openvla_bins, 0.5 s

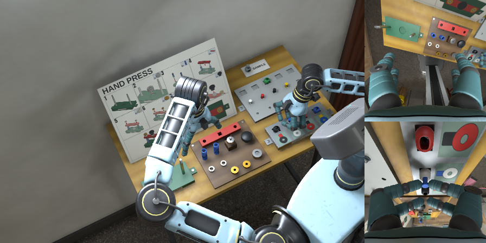R 351 6 1653, -24 64 73, 43 74 -52, 8, tips 19 -12 109, 19 13 109, -19 10 108, -19 -10 108. L 45 39 1411, 11 53 84, 76 -58 27, 112, tips 19 66 131, 19 -66 131, -19 -66 131, -19 66 131. Base. Camera 1458, -11 -53 -84

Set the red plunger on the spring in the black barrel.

114 106 125 128 128 128 49 128 124 128 128 131 128 128 132 129 128 123 129 128 128 128 128 128 128 255 128 128 128 128 128 128 128 128 128 128 128 128 128 128 128
